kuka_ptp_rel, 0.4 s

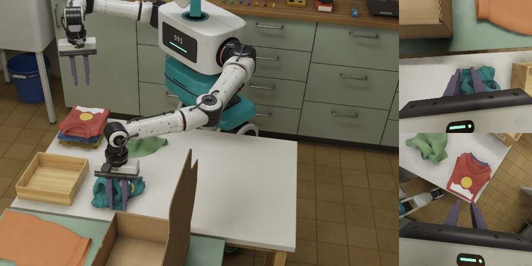R joints 103 36 -83 93 101 -103 -1, 471 -166 182, 0 0 -100, 87 -49 0, 31. L joints 84 29 -82 47 78 -87 63, 640 318 22, 7 5 -100, 71 -70 1, 30. Torso joints 285. Base. Camera 1249 1364 1184, -54 -60 -59, -76 65 3

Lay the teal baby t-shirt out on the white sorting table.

L: PTP_REL {A1 -0.47, A2 -0.14, A3 0.03, A4 -0.35, A5 -0.16, A6 0.49, A7 -0.17}
